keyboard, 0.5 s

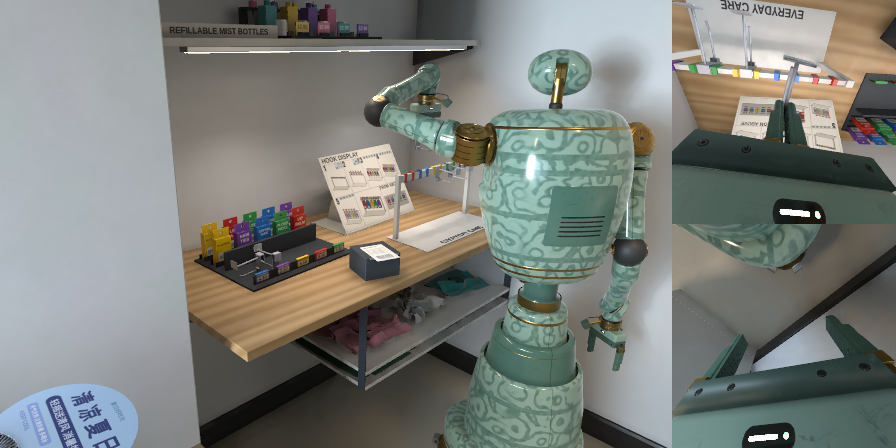R 932 1032 1576, 0 100 0, -27 0 96, 110. L 313 330 1884, -3 100 1, -81 -2 -59, 4. Base. Camera 1500, 0 33 94, 100 -1 0

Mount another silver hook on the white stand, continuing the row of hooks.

L> d119 r26 w71 q3 l1 x4
